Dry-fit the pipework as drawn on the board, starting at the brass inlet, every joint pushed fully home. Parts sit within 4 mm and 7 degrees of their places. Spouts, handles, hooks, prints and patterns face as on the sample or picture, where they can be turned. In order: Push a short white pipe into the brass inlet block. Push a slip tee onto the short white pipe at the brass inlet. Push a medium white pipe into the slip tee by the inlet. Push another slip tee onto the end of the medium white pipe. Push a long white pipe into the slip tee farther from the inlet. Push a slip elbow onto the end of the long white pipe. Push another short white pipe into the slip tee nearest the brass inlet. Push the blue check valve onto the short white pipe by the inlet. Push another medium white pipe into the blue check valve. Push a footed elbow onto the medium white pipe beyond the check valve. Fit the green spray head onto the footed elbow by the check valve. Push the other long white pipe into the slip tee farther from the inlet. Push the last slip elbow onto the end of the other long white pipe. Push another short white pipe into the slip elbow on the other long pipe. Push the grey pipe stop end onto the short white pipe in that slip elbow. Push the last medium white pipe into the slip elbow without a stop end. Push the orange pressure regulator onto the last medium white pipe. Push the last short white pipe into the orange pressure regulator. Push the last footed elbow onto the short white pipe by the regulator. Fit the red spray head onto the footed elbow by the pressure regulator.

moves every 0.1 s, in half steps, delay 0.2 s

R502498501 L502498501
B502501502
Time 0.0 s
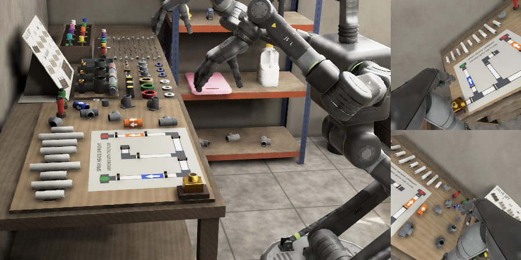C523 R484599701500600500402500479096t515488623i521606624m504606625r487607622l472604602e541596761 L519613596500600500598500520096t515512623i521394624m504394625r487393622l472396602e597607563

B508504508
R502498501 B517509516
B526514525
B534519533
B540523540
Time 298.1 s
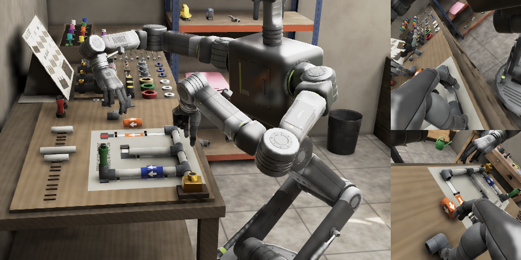C523 R435664687503600503566500425069t515505625i524589626m506589625r490540566l478539559e464618759 L501665622500600500516500401052t514487624i524419626m506420625r490460566l478461559e556642549

R499508508499492502500 L503518491
R503504503 L503510499
R502500501500498500500
R503498499
hold
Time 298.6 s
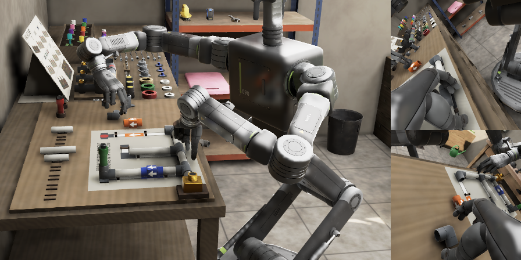C523 R433667691500600500577500436069t515505625i524589626m506589625r490540566l478539559e465619759 L502671614500600500515500401052t514487624i524419626m506420625r490460566l478461559e563645547

Rt500502500i500499500m500497500
R503506499t500508500i500493500m500492500
R503514499502500501500t500511500i500489500m500488500
R503522499t500511500i500489500m500488500 L502498501
R503526499t500510500i500489500m500488500e500498500
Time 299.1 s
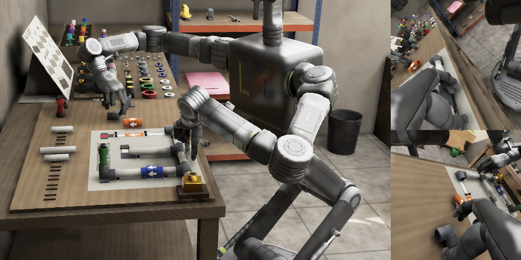C523 R433668691500600500577500436060t515509625i524585626m506583625r490540566l478539559e464619759 L502671614500600500515500401052t514487624i524419626m506420625r490460566l478461559e563645547

R503522499t500510500i500489500m500493500 Le501492498
R503512499t500509500i500494500m500495500
R503504499t500503500i500495500m500497500
Rm500499500
Rt501516495i499489497m500492497r500500499l501500499
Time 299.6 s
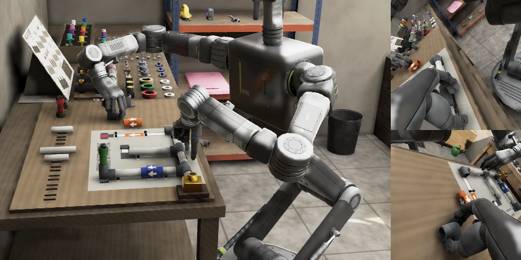C523 R433673691500600500577500436031t515524625i524570626m506570625r490540566l478539559e464619758 L502671614500600500515500401052t514487624i524419626m506420625r490460566l478461559e563644547

Rt503532488i498484494m499486494r500500497l501500497
R504498501i498484495
Rt503527491m499487496r500500497
Rt503525492i498486496m500488496r500500497l501500498
R503496499t502522494i498487497m500489497l501501498
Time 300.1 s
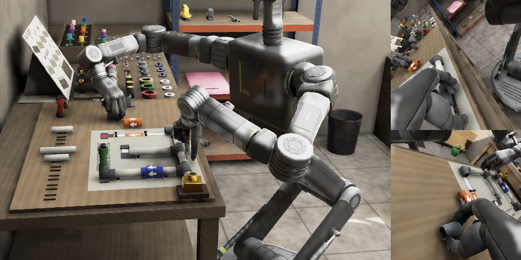C523 R433674691500600500577500436026t515527624i524567625m506567624r490540563l479539557e464619759 L502671614500600500515500401052t514487624i524419626m506420625r490460566l478461559e563644547

R503490499t502517496i499490498m500493498r500500497l500501498
R503480499t501512497i499493499m500495499r500500497l500500498
R503462493500504500500t501509498i499495499m500497499l500500498
R504450482500510500500t501507498i499496499m500498499r500501498l500501498
R508450460499522502500t500505499i500497499
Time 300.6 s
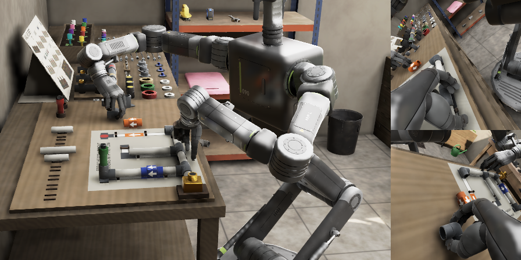C523 R433671691500600501577500436027t515525624i524567626m506567625r490540559l479540554e464619759 L502671614500600500515500401052t514487624i524419626m506420625r490460566l478461559e563644547

R513460441500532500500t500504499m500499500r500502500
R515474426500540500500t500506499m500498500l500500501
R515484420500544500500t501511498i499495499m500496499
R516492423499544502500t501515497i499493498m500494498r499501499l500500499
R516496423499544502500
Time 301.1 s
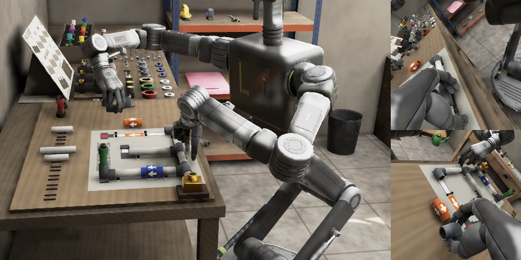C523 R435662678500600501558501419029t515524624i524567625m506568625r490542558l478541553e463617757 L502671614500600500515500401052t514487624i524419626m506420625r490460566l478461559e563644547

R517498421497546501500t501512497r500501498
R515498420498546499500t501510498i499494499m500495499l500501499e486486475
R514498422500544500500t501509498i499495499m500496499
R515496420499546502500
R517498421499546502500t501507498i499495499m500497499
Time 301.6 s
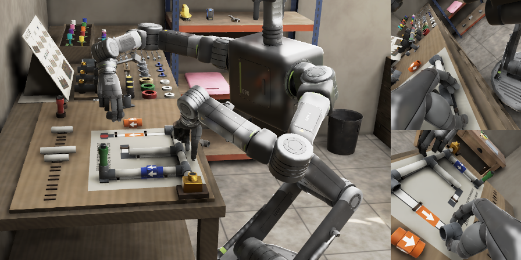C523 R439662658500600501522501402027t515525624i524567625m506568625r490543556l478542551e460615752 L502671614500600500515500401052t514487624i524419626m506420625r490460566l478461559e563644547

R517496421498544499500t501506499i499496499
R517498421498544499500m500498499r500500501l501499501
R517498421499546502500t501510498i499495499m500497499e478476432
R517500421499546502500t501513497i499494498m500496498r499500500e480472427
R514502422500546500500e482478416
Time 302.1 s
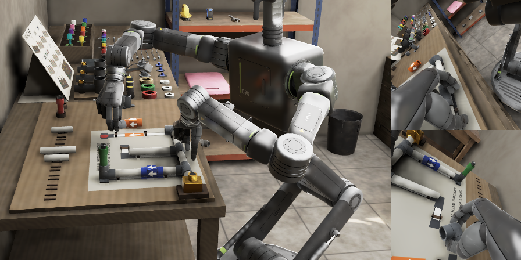C523 R442662637500600501482501402028t515524624i523567625m506567625r490543557l478542551e455611740 L502671614500600500515500401052t514487624i524419626m506420625r490460566l478461559e563644547

R513506424498544499500l500501499e485486413
R514514428498542499500t501515497i499492499m500494499r500500499e490490413
R511526447500532500500t501518495i499490498m500493498
R509534465500522500500t501519495m500492498
R506532483499512502500t501515496i499491498m500493498
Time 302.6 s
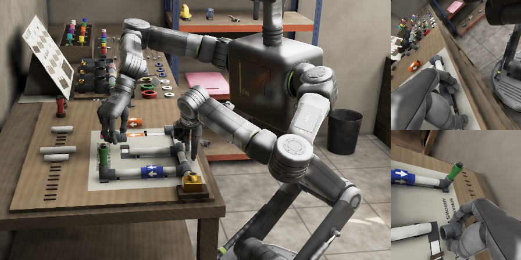C523 R445664617500600500447500415027t515525624i523567626m506567625r490543556l478542551e450606719 L502671614500600500515500401052t514487624i524419626m506420625r490460566l478461559e563644547

R502520494t501511497i499494498m500495498
R502508501t501508498i500495498m500497499
R501502503t501506499i500496499m500498500
Rt501508498l500499501
Rt501512498i499494499m500495499
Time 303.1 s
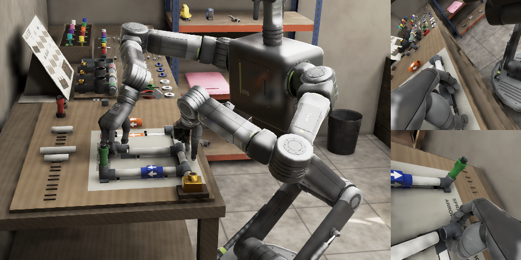C523 R446670614499600500441500419027t515525624i524567625m506567625r490543556l478542551e450608711 L502671614500600500515500401052t514487624i524419626m506420625r490460566l478461559e563644547

Rt501513497m500495498
Rt501511498l501500500
Rt501509498i499495498m500496498
R501498503t501507499i499496499m500498499
Rt501506499
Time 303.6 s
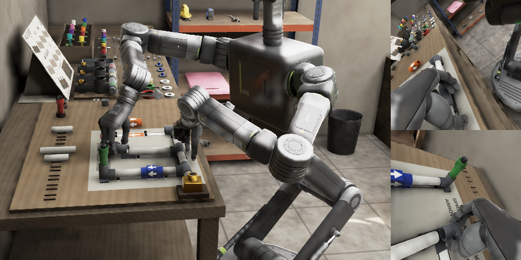C523 R446671614499600500441500419027t515525624i524567625m506567625r490543556l478541551e450608711 L502671614500600500515500401052t514487624i524419626m506420625r490460566l478461559e563644547

Rt501509498i499495499m500497499
Rt501512498i499494499m500495499
hold
R502500501501502498500t501511498m500496499
R504504501501502496500t500508498m500497499
R506508500501500496500t500506498i500496499m500498499 L500498500
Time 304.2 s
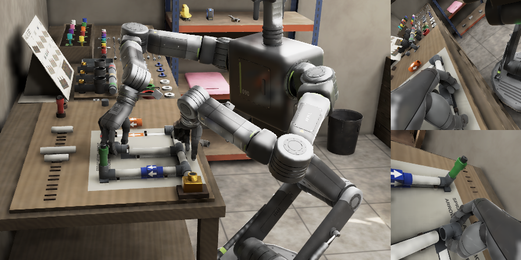C523 R445671614500600501441500419027t515525625i524567626m506567625r490543556l478541551e450608712 L502671614500600500515500401052t514487624i524419626m506420625r490460566l478461559e563644547

R506508500501500496500t500504499i500497499r500500501 L498498499
R504506500t500504499m500499499r500499502l500500502 L497498501
R504504501503500499500t501506499m500498499r500499503l501499502 L497498501500498500500
R506502502t501511498i499495499m500496499r500500501
R507498503t502516496i499492498m500494498r500500499l500500499 L500498500
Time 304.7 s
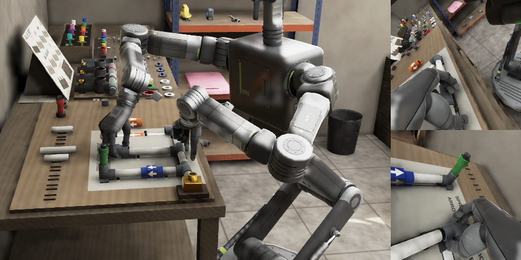C523 R446673614503600502440503420028t515524624i524567625m506568625r490542558l478541552e449610711 L501671614500600500515500401052t514487624i524419626m506420625r490460566l478461559e562644547

R510498502t502517496m500493498r500501498 L500498500
R512498502t502514496m500494498r500501498 L496498499
R515498501t501512497l500501499 L494498500
R513498500t501511498i499493499m499495499
R513498500t501510498i499494499r500500499 L496498500
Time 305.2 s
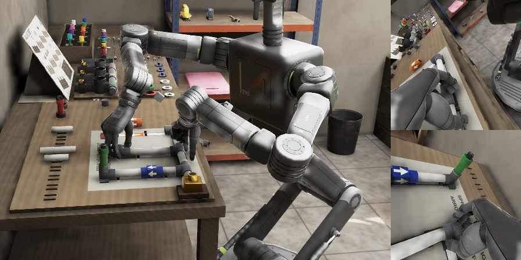C523 R448673615503600503440504420026t515526624i524567625m507567625r490543557l478541552e449610711 L500671613500600500515500401052t514487624i524419626m507420625r490460566l478461559e562644547

R514500503t502509498
R510498502t503506499i499494498m500495498 L502498501
R504498500t503503500i499495499m501496499 L508498501
R501498498t503501500r500500501l501499501 L510498502m498500500
Rt503503500m500496499r500499502l501499502 Lm498500500
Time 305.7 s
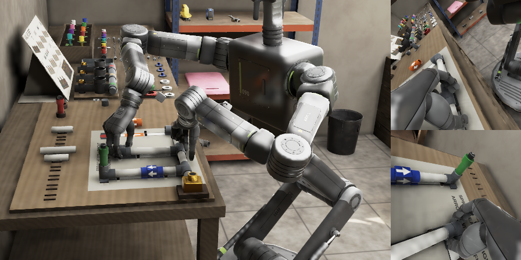C523 R449673615503600503440504420027t514527624i524568626m506569626r490543556l478542551e449610711 L500671613500600500515500401052t514487624i524419626m507420625r490460566l478461559e562644548

Rt503503499i499496499m500497499r500499503 L504498501
Rt502503499i499498499m500498499l501499502
Rt502502499m500499499r500499502l501499502
Rt501501500i500499500m500499500r500500501l500500501 Lm501500500
Rt500500501i501500500m500500501r500500499l500501499
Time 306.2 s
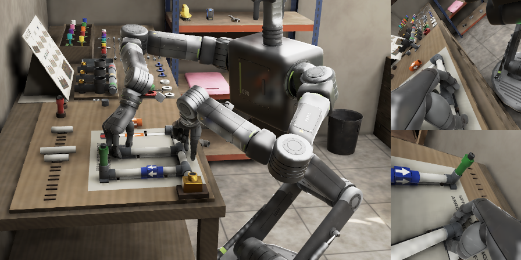C523 R449673615503600503440504420028t514525624i523567625m506568625r490542559l479540554e449610710 L501671614500600500515500401052t514487624i524419626m505420625r490460566l478461559e562644547

Rt500499500i500501500m500501500
R502498501t500498500i500501500m500502500
Rt500498500i500502500m500502500
Rt500497500i500503500m500503500
Rt501492500i500509500m500509500r500500502l500500502
Rt501493500i500509500l500500503
Ri500506500
Rr500500502l501498503
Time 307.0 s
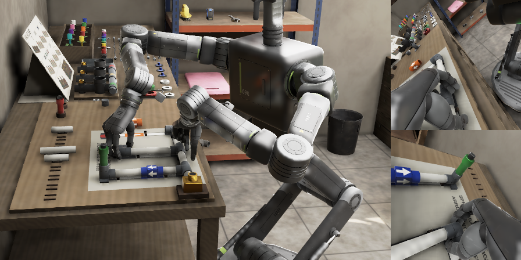C523 R449673615503600503440504420038t514520624i524572626m506573626r490542559l478541553e449610710 L501671614500600500516500401052t514487624i524419626m506420625r490460566l478461559e562644547

Rl501498503
Rr500500502l501499503
Rm500501499r500500502l500500502
hold
R502494501r500500502l500500501
R502488501m500499500
R499474502500496500500r500499501
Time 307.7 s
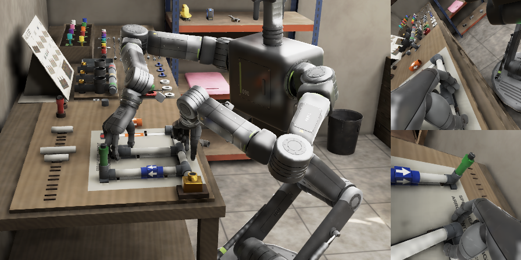C523 R449673615503600503440504420049t515515624i524578626m506579625r490542564l479539559e449610710 L501671614500600500516500401052t514487624i524419626m506420625r490460566l478461559e562644547

R496460505498490499500r500499501e503478514
R489458507497476501500
R482470513499458502500
R477486517499446502500r500500501
R473494516497442501500
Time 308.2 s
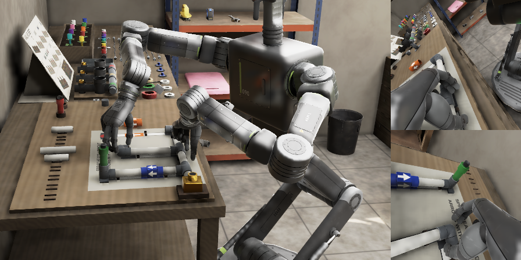C523 R448667615502600502447503415048t515515624i524578626m506578625r490541565l479539560e450606713 L501671614500600500516500401052t514487624i524419626m506420625r490460566l478461559e562644547

R473498516496440500500
R473498516496442500500
R477506515497448501500
R483516511497460501500
R492524505499474502500
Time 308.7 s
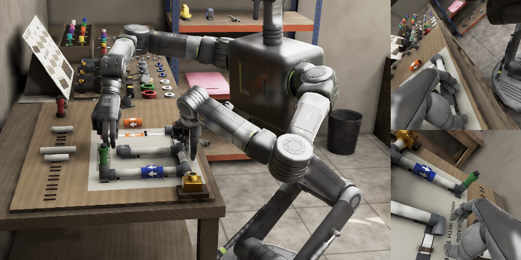C523 R441665619501600501495501400048t515515624i524578626m506578625r490541566l479539560e450612720 L501671614500600500516500401052t514487624i524419626m506420625r490460566l478461559e563644547

R499522504
R502512501
R502504501
hold
hold
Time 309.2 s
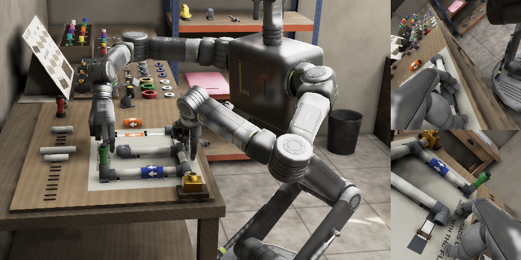C523 R438670621500600500515500401048t515515624i524578626m506578625r490541566l479539560e449617719 L501671614500600500516500401052t514487624i524419626m506420625r490460566l478461559e563644547

hold
R508498501 L500498500
R516498502e500492504 L496498499
R524498505e501492509 L486498497
R528496504e501494509 L478498496
R526498503e500498504 L481498495
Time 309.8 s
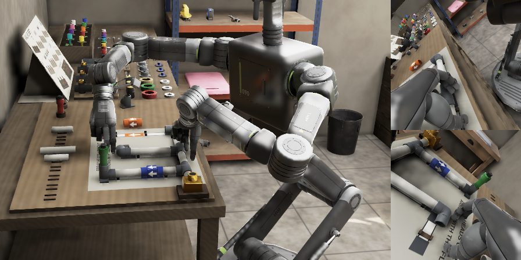C523 R439671621500600500515500401048t515515624i524578626m506578625r490541566l479539560e449617720 L501671613500600500516500401052t514487624i524419626m507420625r490460566l478461559e562644547

R523500502e500498500
R519502501 L489498496
R517502500501496498500
R517500500i503502500 L489498496m495501500
R516500502i504502500 L489498496
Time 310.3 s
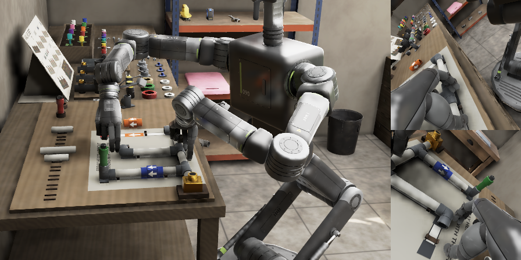C523 R443670621499600500513500401048t515515624i521577625m506578625r490541566l479539560e450616721 L499671613501600500514500401052t514487624i524419626m510419625r490460566l478461559e560644548

R516500502 Lm494501501
R516500502i504502500 Lm493502501
R519500501i505502500
Lm492503500
R522500499i507502500 L489498496
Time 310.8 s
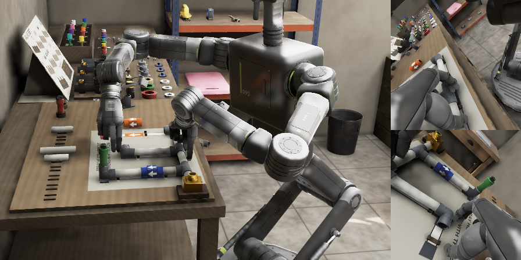C523 R444670621499600500513500401048t515515624i521578625m506578625r490541566l479539560e450616722 L499671613501600501513500401052t514487624i524419626m510419625r490460566l478461559e560644548

R523500500 Lm492503500
R525500501 Lm491503499
Ri508501501 L488498493
R528500500 L488498493m491504499
R530502499i509501501 Lm491504499
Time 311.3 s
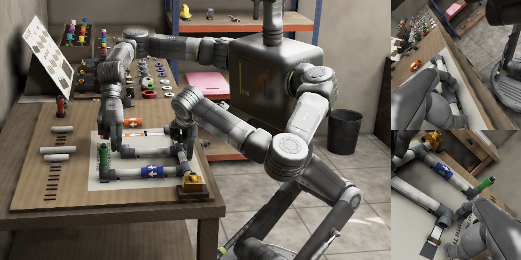C523 R444670622498600500512500401049t515515624i521579625m506578625r490541566l479539560e450615722 L499671613502600501512501401052t514487624i524419626m509419626r490460566l478461559e560644548

R534502500i509501500 L481498493m491505499
R538504501i510501500 L478498492m491505499
R538506501 L476498491
R537510499i511499500
Ri512499500 Lm490506499
